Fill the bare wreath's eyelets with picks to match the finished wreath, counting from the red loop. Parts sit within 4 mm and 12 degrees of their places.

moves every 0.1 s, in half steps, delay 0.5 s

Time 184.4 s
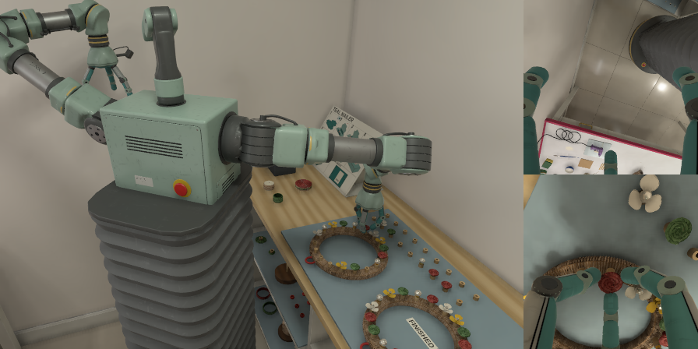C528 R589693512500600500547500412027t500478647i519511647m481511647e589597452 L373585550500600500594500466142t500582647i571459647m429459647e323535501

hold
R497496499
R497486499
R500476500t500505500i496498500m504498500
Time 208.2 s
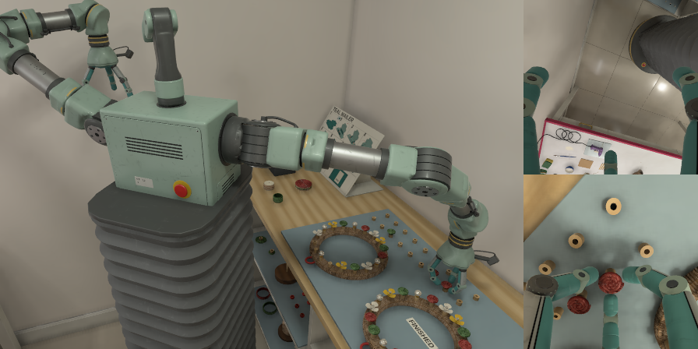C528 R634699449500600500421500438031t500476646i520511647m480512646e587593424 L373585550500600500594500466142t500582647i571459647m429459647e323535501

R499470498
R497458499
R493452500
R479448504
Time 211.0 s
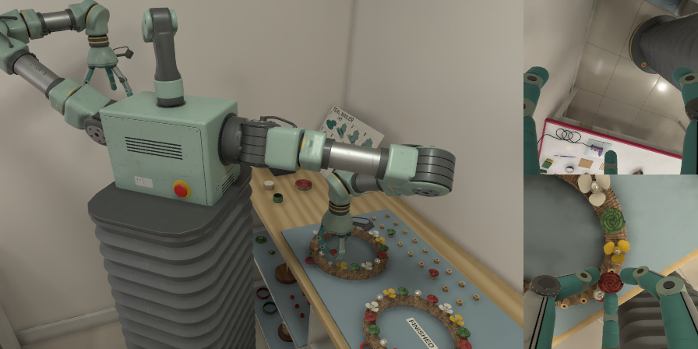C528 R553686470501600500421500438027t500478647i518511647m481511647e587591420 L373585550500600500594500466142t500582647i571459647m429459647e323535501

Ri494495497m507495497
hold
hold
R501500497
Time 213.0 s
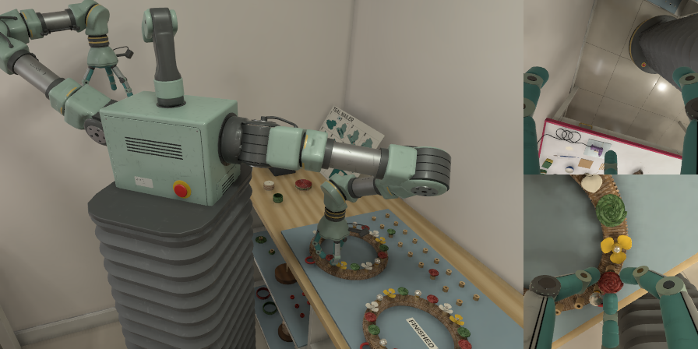C528 R552691470500600500421500438027t500477647i518510647m481510647e587593424 L373585550500600500594500466142t500582647i571459647m429459647e323535501

R499510498
R499512498
R499510498t500505498i495496498m505497497
Rt500502499i498499499m502499499
Rt500499500i501500500m499500500
Rt500498500i502501500m498501500
Rt500497500i503502500m497502500
Rt500497500m497502500
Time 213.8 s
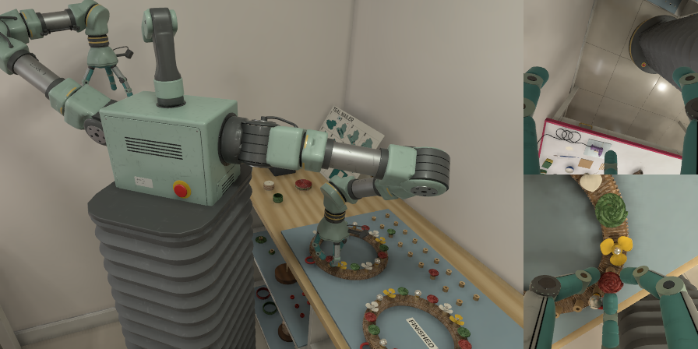C528 R552693470500600500421500438027t500477647i518510647m481510647e588594425 L373585550500600500594500466142t500582647i571459647m429459647e323535501

Ri503502500m497502500
Rt500499500
R499496498
R499488498
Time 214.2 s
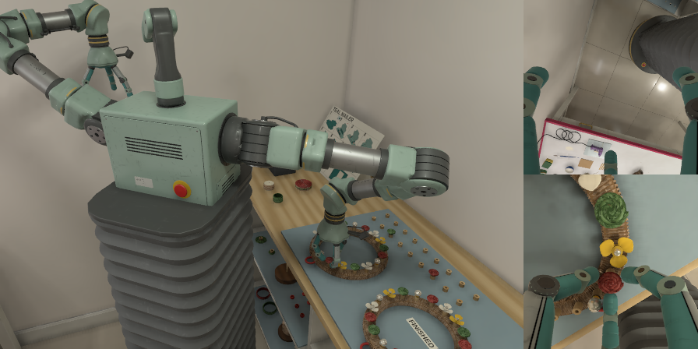C528 R552694470500600500421500438031t500476647i520511647m480511647e588594426 L373585550500600500594500466142t500582647i571459647m429459647e323535501

R502476499500502500500
R514468496500504500500
R532466495500508500500
R560476492500512500500
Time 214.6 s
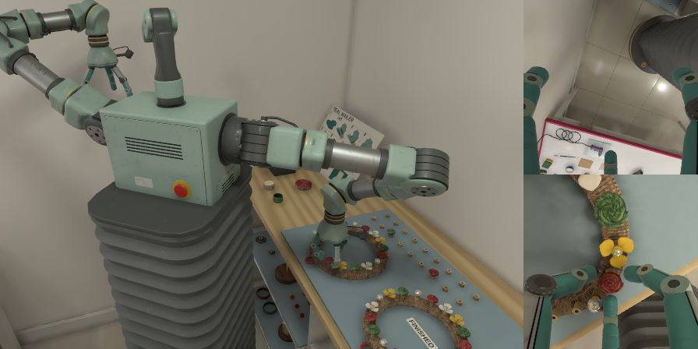C528 R552694470500600500421500438037t500473647i523513647m477513647e588594426 L373585550500600500594500466142t500582647i571459647m429459647e323535501

R586486488500516500500
R604494486500516500500
R611496487500518500500
R614498487500518500500
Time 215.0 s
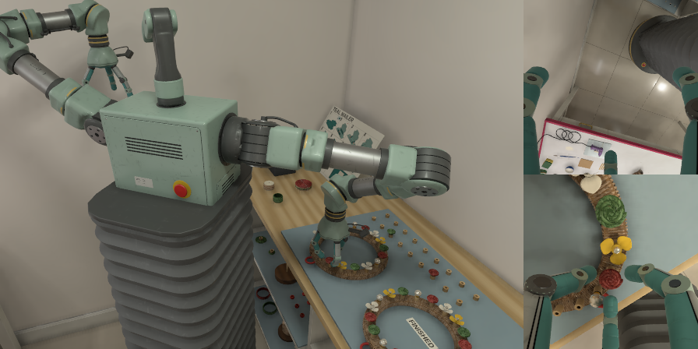C528 R552691470500600500421500439038t500473647i523513647m477513647e587593423 L373585550500600500594500466142t500582647i571459647m429459647e323535501

R616498486500518500500e490496476 Le501498502
R616498486502516499500
R616496486502516499500
R613498486500518500500
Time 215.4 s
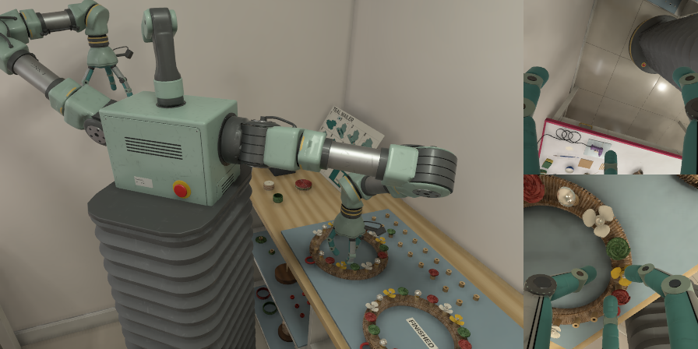C528 R565688469500600500416500446038t500473647i523513647m477513647e585589414 L373585550500600500594500466142t500582647i571459647m429459647e323535501

R614496487499518498500
R614498487499518498500
R614496487501516497500
R610500485502516499500
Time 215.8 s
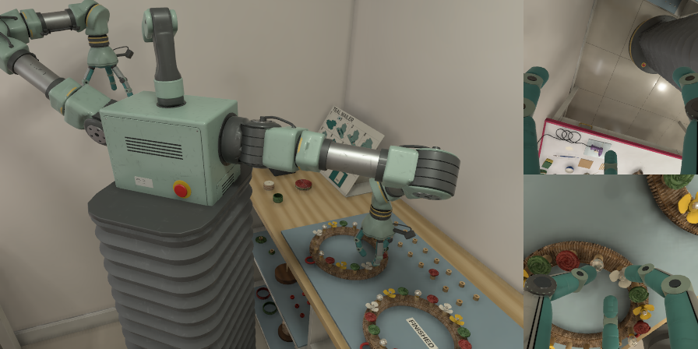C528 R588688466500600500410500456038t500473647i523513647m477513647e583587410 L373585550500600500594500466142t500582647i571459647m429459647e323535501

R604504486502518499500
R586512488499518498500
R565518491499518498500
R541522494499518498500
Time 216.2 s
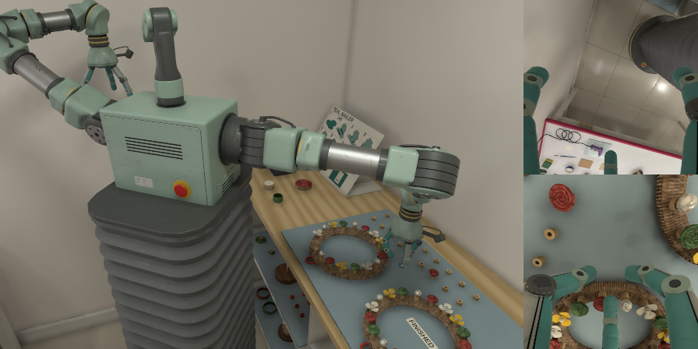C528 R606688464500600500406499465038t500473647i523513647m477513647e584588412 L373585550500600500594500466142t500582647i571459647m429459647e323535501

R521522496499516498500
R508516498499512498500
R501508497500508500500
hold
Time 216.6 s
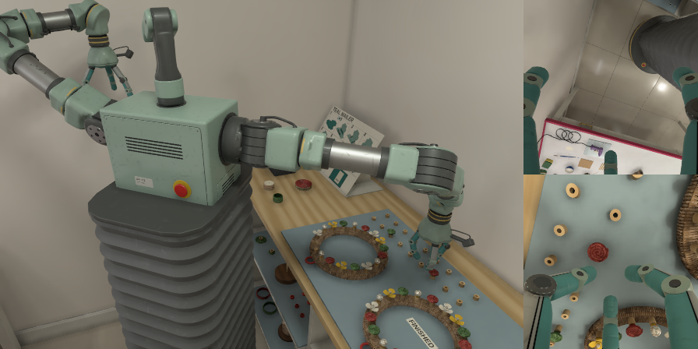C528 R626690462500600500403500476038t500473647i523513647m477513647e587590421 L373585550500600500594500466142t500582647i571459647m429459647e323535501

R497498499502502499500
hold
hold
hold
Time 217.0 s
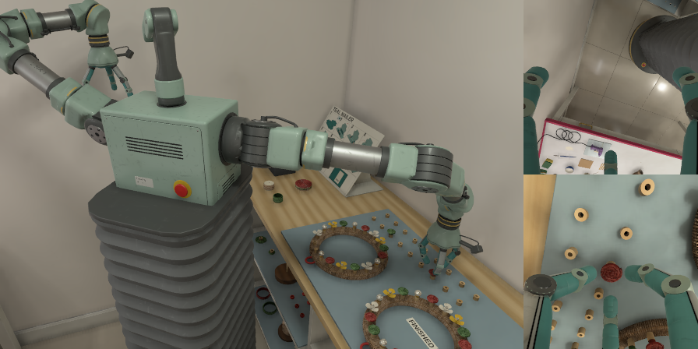C528 R630693462500600500401500484038t500473647i523513647m477513647e588592425 L373585550500600500594500466142t500582647i571459647m429459647e323535501

hold
hold
hold
R497496499
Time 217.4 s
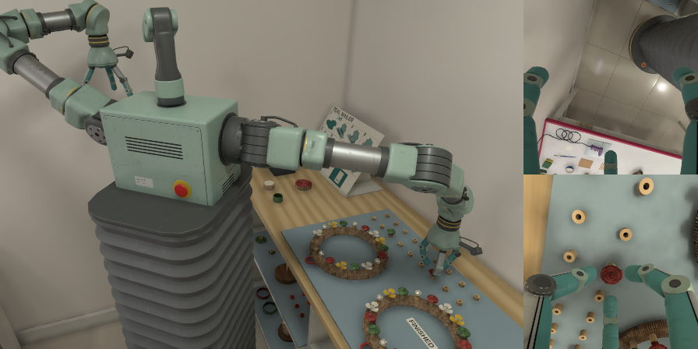C528 R630694462500600500401500486038t500473647i523513647m477513647e588592425 L373585550500600500594500466142t500582647i571459647m429459647e323535501

hold
hold
R497510499
R496524498
R496528498
R499520498
R499508498
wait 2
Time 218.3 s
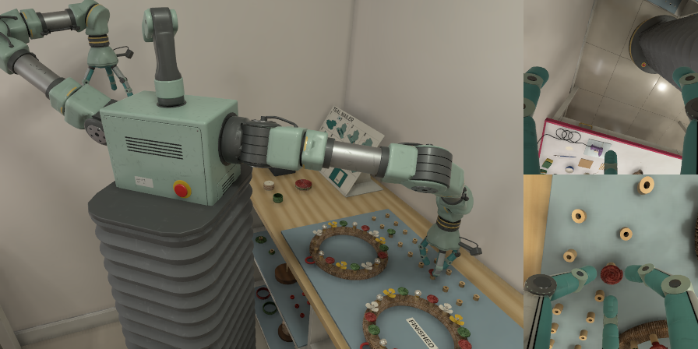C528 R630696462500600500401500486038t500473647i523513647m477513647e588593426 L373585550500600500594500466142t500582647i571459647m429459647e323535501

Rt500505500i495497500m504498500
Rm505498500
Rt500505500i495497499m505498500
Rt500502499m502499499
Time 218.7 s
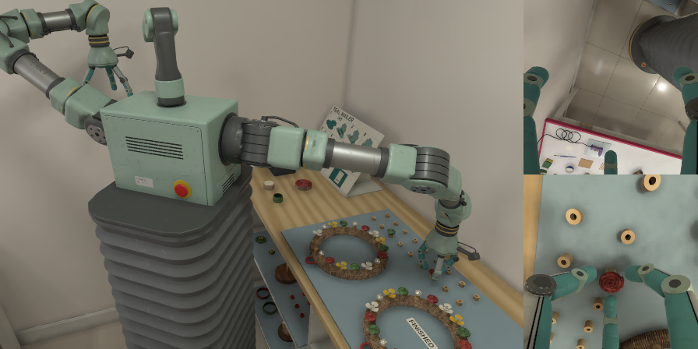C528 R630699462500600500401500486038t500473647i523513647m477513647e588594427 L373585550500600500594500466142t500582647i571459647m429459647e323535501

Rt500505498i493496497m506496497
Rt500506497i492496496m507496496
R497496499m507496497
R497484499t500505498
R497470499i493496497
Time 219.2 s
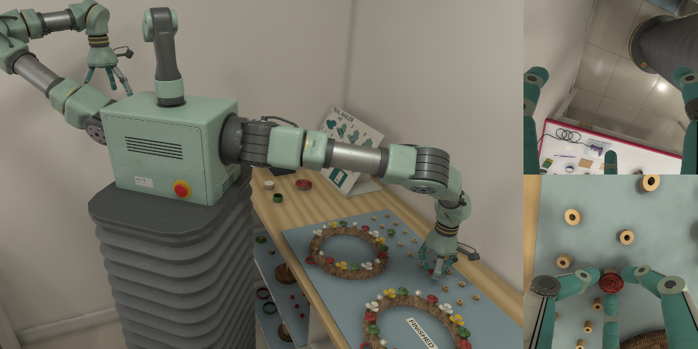C528 R630699462500600500401500486030t500477647i520511647m480512647e588594427 L373585550500600500594500466142t500582647i571459647m429459647e323535501

R497458499
R496452500
R481450507
R463450513
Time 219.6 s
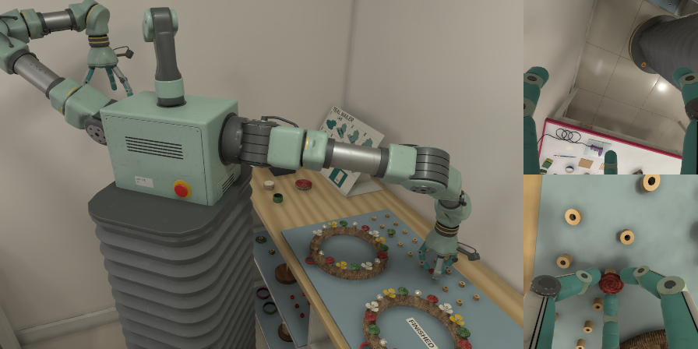C528 R630699462500600500401500486027t500478646i518511646m481511646e588594427 L373585550500600500594500466142t500582647i571459647m429459647e323535501

R436462522
R416474532
R399486538
R392492542
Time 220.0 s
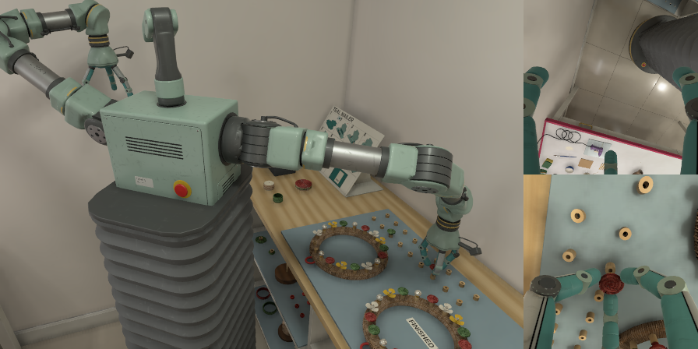C528 R630693462500600500401500486027t500478646i518511646m481511646e588592424 L373585550500600500594500466142t500582647i571459647m429459647e323535501

R388496542
R389498544
R389498544
R389498544
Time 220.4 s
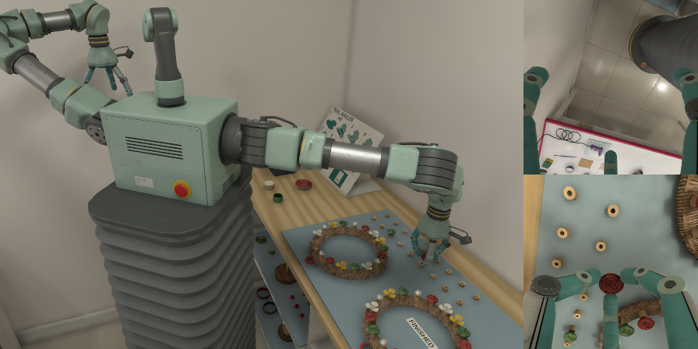C528 R621687465500600500401500486027t500478646i518510646m481511646e586589417 L373585550500600500594500466142t500582647i571459647m429459647e323535501

R389496544
R389496544
R390498543
R389498541e516514565
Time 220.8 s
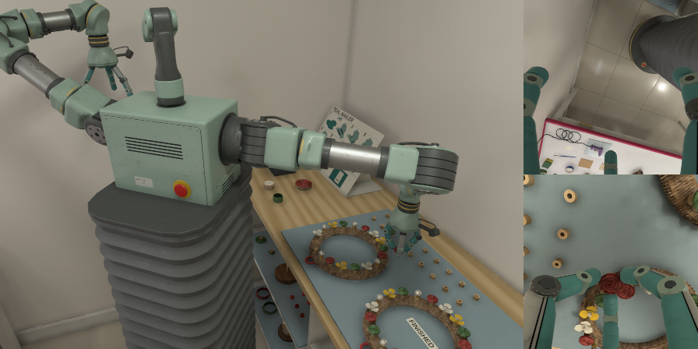C528 R600686474501600500401501486027t500478646i518511646m481511646e586588417 L373585550500600500594500466142t500582647i571459647m429459647e323535501

R389498541
R390496543
R394498541
R399498538
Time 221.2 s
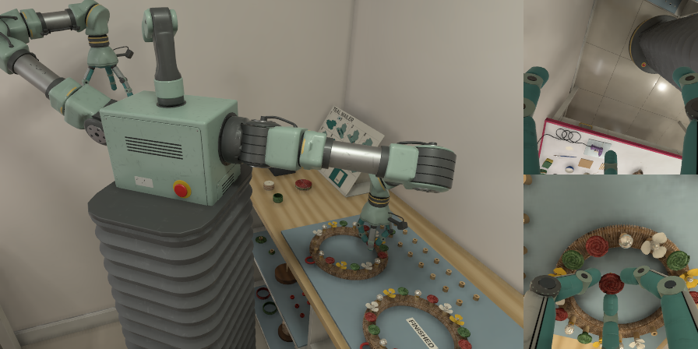C528 R583686481501600500401501486027t500478646i518510646m481511646e587590421 L373585550500600500594500466142t500582647i571459647m429459647e323535501

R412498532
R429498526
R449500517e496514556
R465500512e498504543
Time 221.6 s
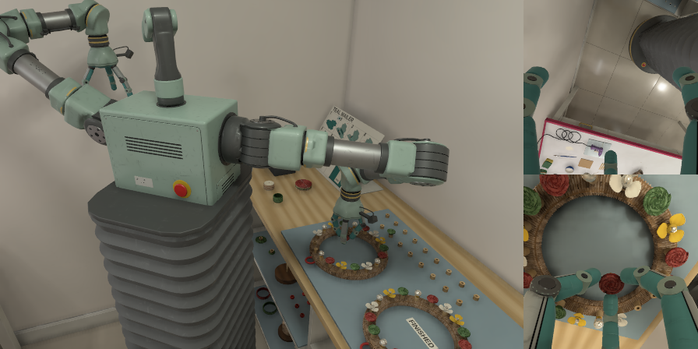C528 R561686490501600500401501486027t500478646i518511646m481511646e590594437 L373585550500600500594500466142t500582647i571459647m429459647e323535501

R480502505e498504527
R490502503
hold
hold
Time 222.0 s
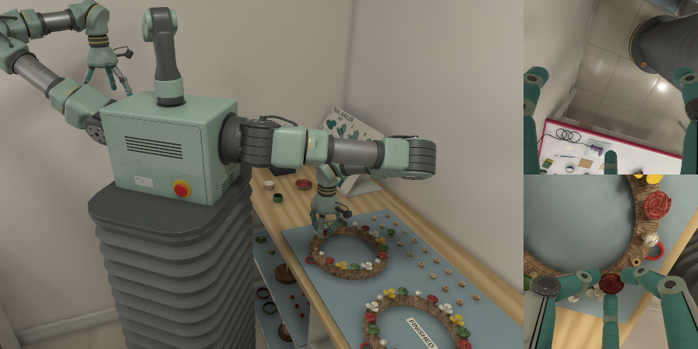C528 R548686495500600500401500486027t500478646i518511646m481511646e590597447 L373585550500600500594500466142t500582647i571459647m429459647e323535501

R499498498
hold
hold
hold
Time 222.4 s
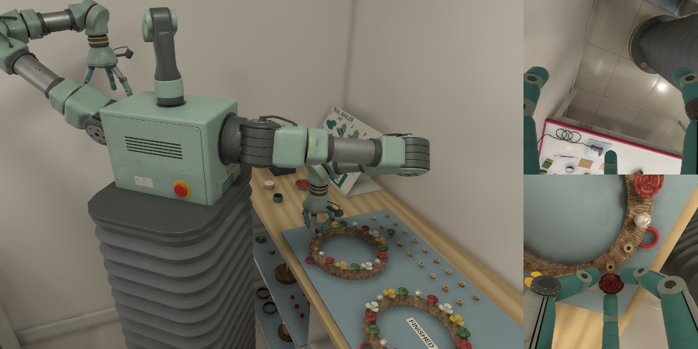C528 R543686497500600500401500486027t500478646i518511646m481511646e589598453 L373585550500600500594500466142t500582647i571459647m429459647e323535501

hold
R501498497
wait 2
R501508497
R501516497
R501520497
R499518498
R499514498
R499512498
hold
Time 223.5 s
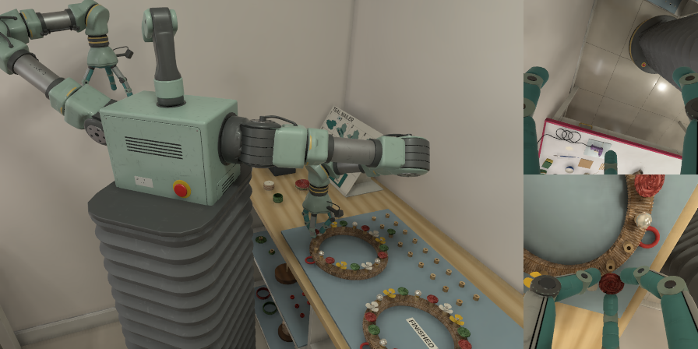C528 R543687497500600500401500486027t500478646i518511646m481511646e589599453 L373585550500600500594500466142t500582647i571459647m429459647e323535501

hold
hold
R501504497
R501510497i494496498m507497498
